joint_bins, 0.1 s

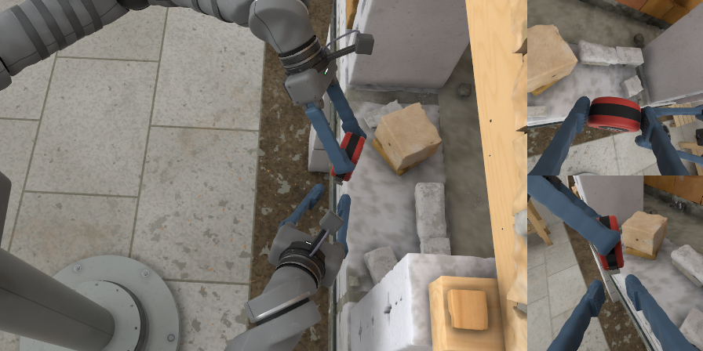R joints 69 21 -54 87 -120 67 -30, 663 81 1114, 35 79 -51, 91 -41 -1, 29. L joints 83 43 -61 86 -113 80 3, 694 157 1149, 46 -55 -69, -37 -83 42, 69. Camera 547 -218 1934, 1 39 -92, 100 -1 0

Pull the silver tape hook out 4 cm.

128 126 127 125 128 127 127 61 128 128 128 128 128 128 128 122
